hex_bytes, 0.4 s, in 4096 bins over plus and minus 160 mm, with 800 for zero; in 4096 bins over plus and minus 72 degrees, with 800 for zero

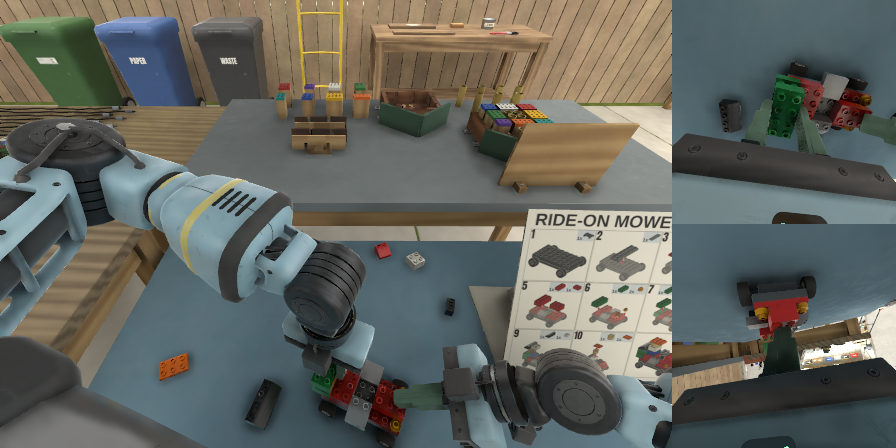R 100 481 140, -80 58 12, -14 0 -99, 0. L -10 470 184, 0 100 0, 91 0 -41, 31. Base. Head 20 43. Camera 1297, 0 68 73, 100 0 0

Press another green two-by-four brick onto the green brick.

800800800800800800FE08077F2850800800800FFF800800800800800
